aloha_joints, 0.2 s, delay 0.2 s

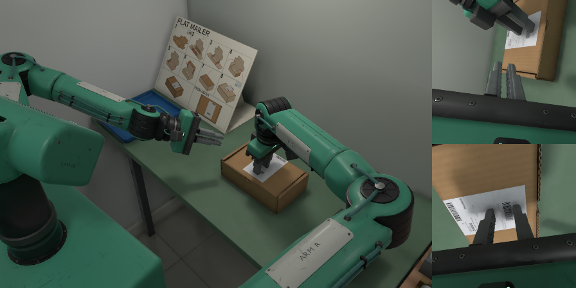R joints 98 16 -101 82 -80 74 -20, 643 13 77, 4 15 -99, -99 10 -2, 28. L joints 105 57 -114 129 24 -30 1, 587 127 155, 70 -58 -41, -48 4 -88, 8. Torso joints 518. Base. Camera -17 -411 826, 57 51 -65, 65 -76 -3
[1.831, 1.001, -1.988, 2.247, 0.418, -0.532, 0.020, 0.08, 1.708, 0.279, -1.757, 1.427, -1.389, 1.294, -0.351, 0.26, 0.518, 0.000, 0.000, 0.000]

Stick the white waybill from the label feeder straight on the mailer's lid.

[1.941, 1.038, -2.040, 2.243, 0.543, -0.484, -0.061, 0.55, 1.732, 0.283, -1.737, 1.428, -1.360, 1.329, -0.355, 0.26, 0.518, 0.000, 0.000, 0.000]
